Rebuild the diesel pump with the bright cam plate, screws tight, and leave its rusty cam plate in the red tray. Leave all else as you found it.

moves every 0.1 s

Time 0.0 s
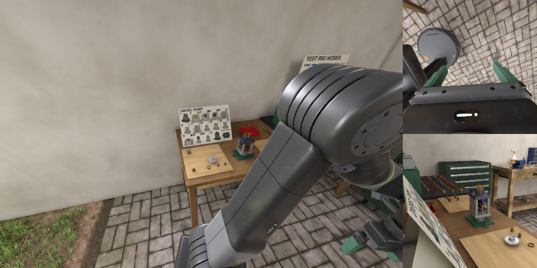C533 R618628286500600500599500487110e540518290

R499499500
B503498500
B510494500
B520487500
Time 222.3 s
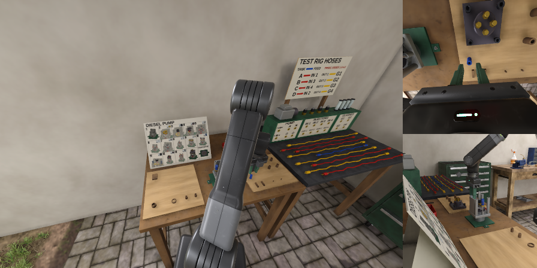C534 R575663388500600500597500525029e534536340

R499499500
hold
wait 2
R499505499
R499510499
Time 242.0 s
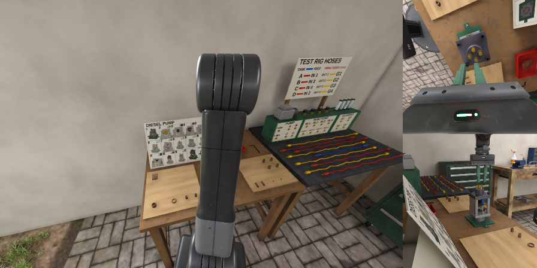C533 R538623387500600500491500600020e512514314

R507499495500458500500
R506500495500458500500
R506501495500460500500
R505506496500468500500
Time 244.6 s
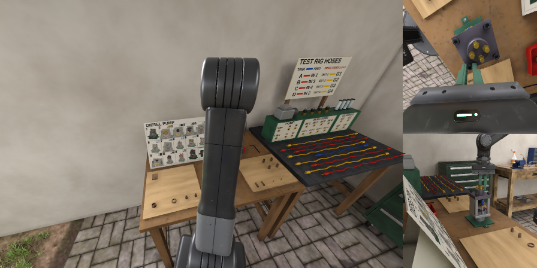C534 R540640382500600500520500598012e513521317

R499500499500554500500
R499500499500554500500
R499500499500554500500
R499500500500553501500
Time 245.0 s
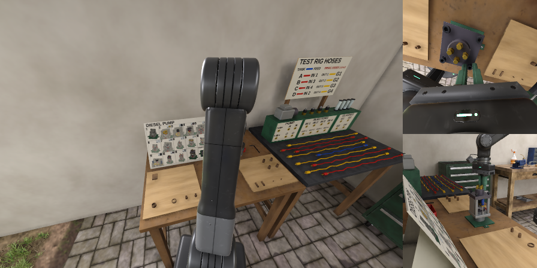C534 R540640382500600500586500551012e513521317

R499500500500553501500
R499500500500554500500
R500500500500554500500
R500500500500554500500
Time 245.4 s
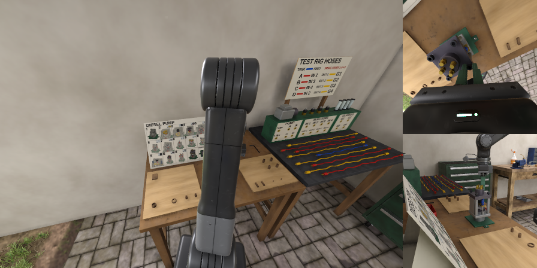C533 R541634385500600500595500470012e514516320

R500500500500554500500
R500500500500554500500
R500500500500554500500
R500500500501554500500
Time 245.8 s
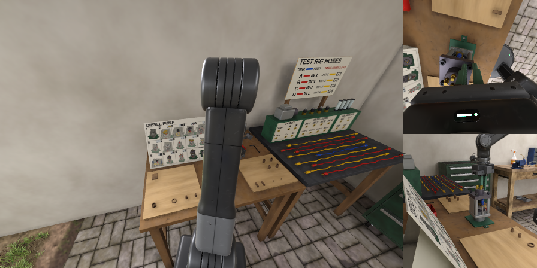C533 R541634385500600500542500409012e514516320

R500500499501553500500
R500500499500553500500
R500500499500554500500
R500500499500554500500
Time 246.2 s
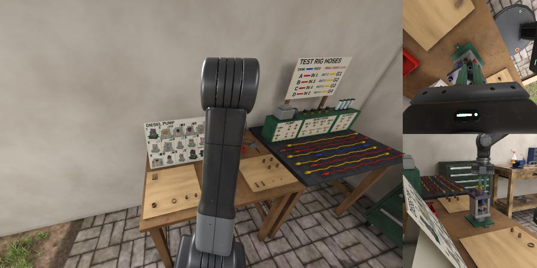C533 R541634385500600500461500408012e514516320

R500500499500554500500
R500500499500554500500
R500500499500554500500
R500500499500541500515
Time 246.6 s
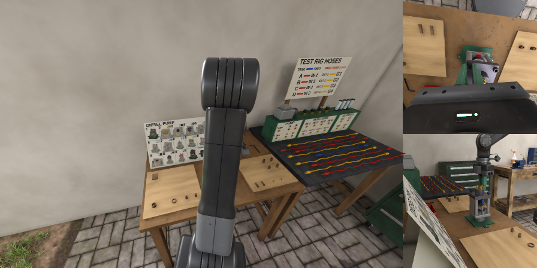C533 R541634385500600500407500464012e514516320

R500500499500519500507
hold
hold
R500500499500500500500
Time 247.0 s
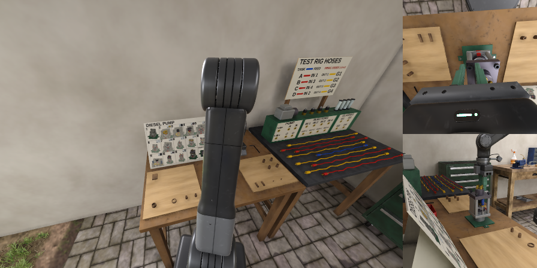C533 R541635385500600500404500473019e514516320

hold
R500499499500487500500
R500499499500465500500
R499499499500451500500
